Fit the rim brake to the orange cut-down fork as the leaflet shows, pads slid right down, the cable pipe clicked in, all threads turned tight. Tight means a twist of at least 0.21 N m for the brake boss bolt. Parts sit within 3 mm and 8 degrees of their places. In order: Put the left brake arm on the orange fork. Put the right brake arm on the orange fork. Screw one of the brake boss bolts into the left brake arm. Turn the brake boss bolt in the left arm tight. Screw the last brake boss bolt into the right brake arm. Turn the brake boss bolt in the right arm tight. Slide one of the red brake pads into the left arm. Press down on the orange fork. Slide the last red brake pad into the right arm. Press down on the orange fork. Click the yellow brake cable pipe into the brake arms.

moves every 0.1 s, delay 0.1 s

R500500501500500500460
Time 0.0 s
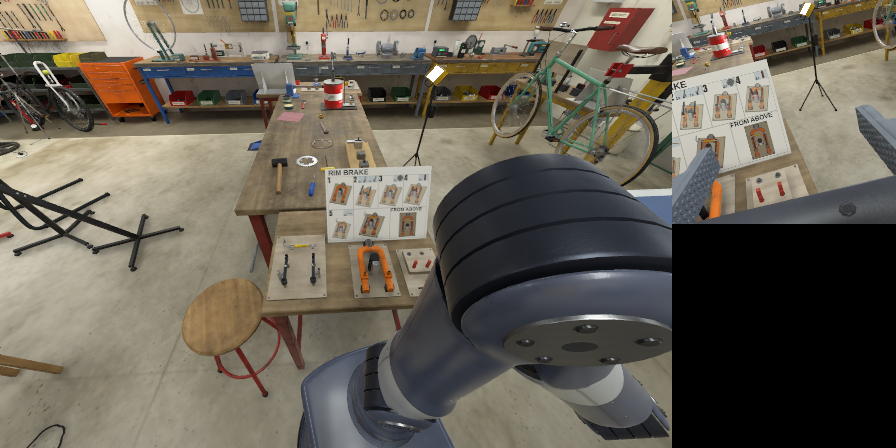C545 R592596319511516598599489491110e529525270

R500502506499500501460
R502506515497499503460
R502512530495499506460
R501517544493499509460
R495520552492500510460
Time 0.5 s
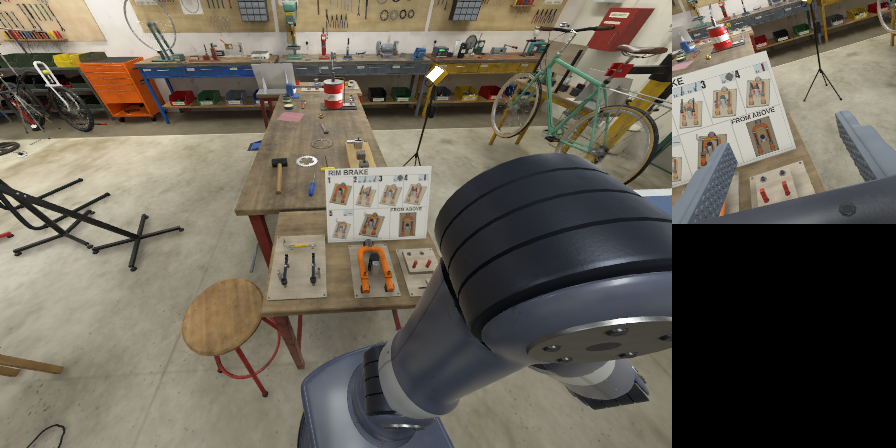C545 R592600328509521597600495492076e530525271

R489522558490500511460
R482523559490500511500
R475523557490501510500
R467524555489501509500
R461523550489502508500
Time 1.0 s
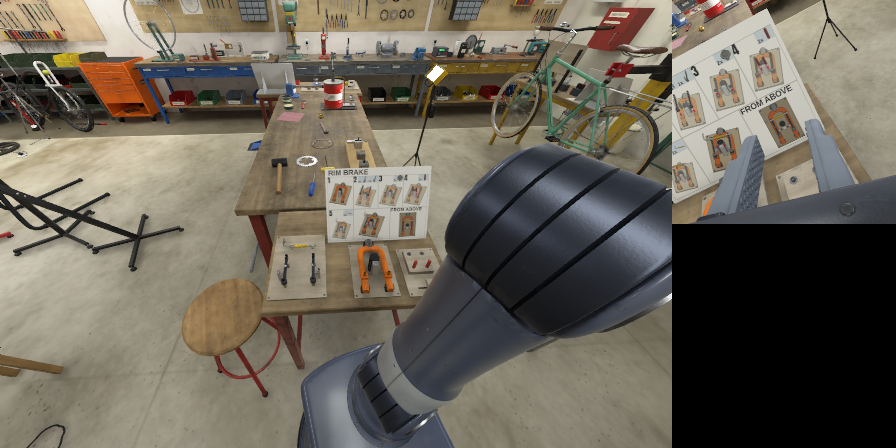C545 R583612359503539592599513491032e534526275

R455522544489502508500
R450522539489502507500
R446522533489503506500
R442521527489503505500
R438520519489503504500
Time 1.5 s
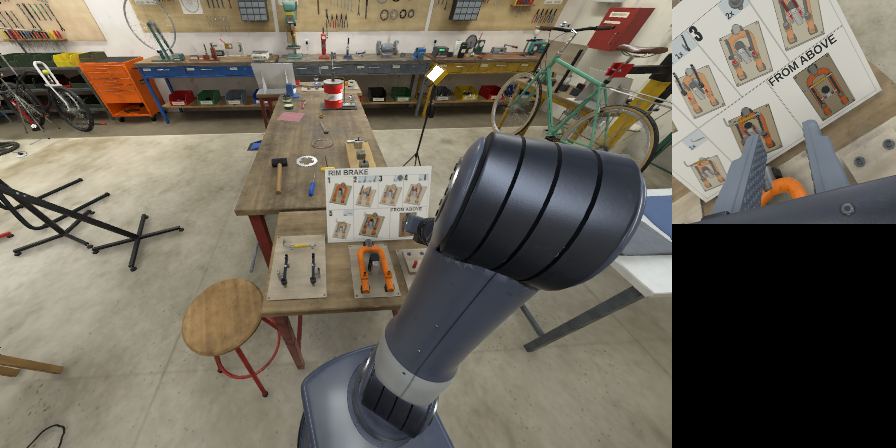C545 R557624381501558582596523483032e533526282

R437520512489503503500
R437519504490503501500
R435519498490503500500
R435518490490503499500
R438516483491503498500
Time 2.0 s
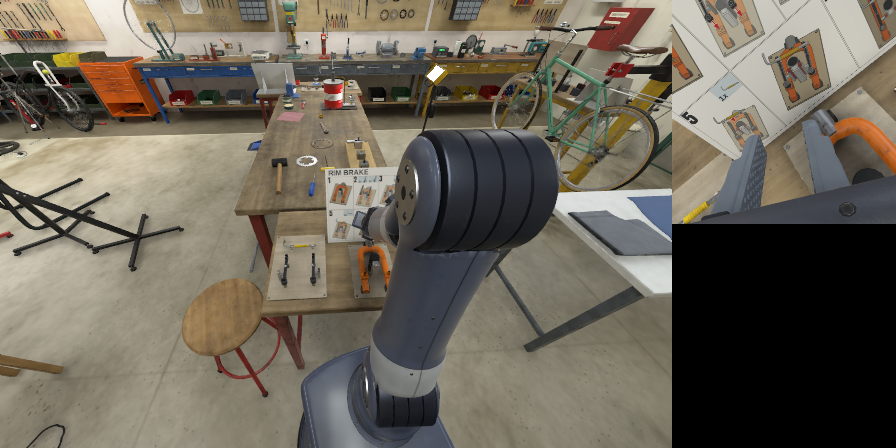C545 R523634384504572569594521472032e526527289

R441514475492503497500
R442513469493503496500
R447510464494502494500
R449509458494502493500
R458509457495502493500
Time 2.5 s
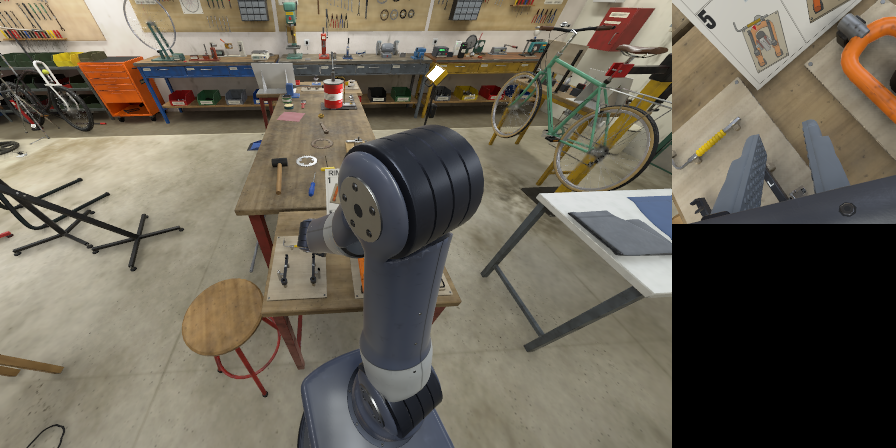C545 R492640368515580558593509465032e515528290

R469511462497502494500
R481521474498501496500
R493534490
R500538498
R502532500
